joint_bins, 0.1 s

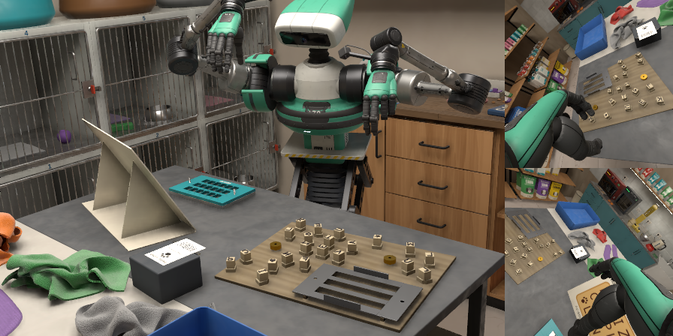R joints 127 38 -68 94 -96 107 -126, 479 -131 424, 0 0 -100, 100 0 0, 96, tips 15 -12 123, 21 106 124, 4 106 125, -13 107 122, -28 104 102. L joints 94 59 -54 110 71 -96 43, 520 243 274, 0 0 -100, -100 0 0, 41, tips 15 -18 124, 24 -73 126, 6 -75 125, -10 -40 66, -21 -39 60. Torso joints 224. Base. Camera 1976 464 667, -89 -33 -32, -33 94 -6

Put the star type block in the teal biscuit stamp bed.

128 128 128 128 128 128 128 255 128 128 128 128 128 128 128 128 128 128 128 128 128 128 128 121 127 125 124 122 137 126 92 128 131 128 128 128 128 128 131 128 128 128 128 128 128 128 128 128 128 128
